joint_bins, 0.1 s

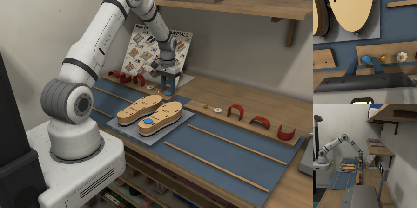R joints -8 46 91 0 44 11, 647 81 819, -1 -1 -100, 4 100 -1, 43. Torso joints 465. Base. Camera -320 -633 1390, 68 56 -48, 62 -78 -3

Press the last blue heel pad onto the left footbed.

128 128 128 128 128 128 100 128 128 128 128
